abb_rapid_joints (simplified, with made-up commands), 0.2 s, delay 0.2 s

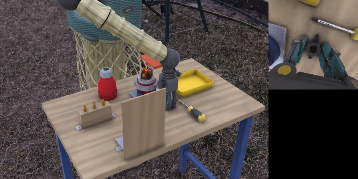R joints 110 30 45 101 -77 -54 -26, 745 -138 18, 0 0 -100, 100 -8 0, 46. Torso joints 728. Base. Camera 1723 -943 913, -71 45 -54, 55 84 -2
MoveAbsJ [109.6,29.9,45.0,100.6,-76.7,-53.6,-26.1], v10, fine, tool0;
g_MoveTo 46.0;
Set_torso [727.9];
Set_base [0.0,0.0,0.0];

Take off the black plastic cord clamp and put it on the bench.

MoveAbsJ [111.1,30.7,45.9,101.4,-75.8,-55.2,-26.5], v150, fine, tool0;
g_MoveTo 46.1;
Set_base [-0.1,0.0,0.0];
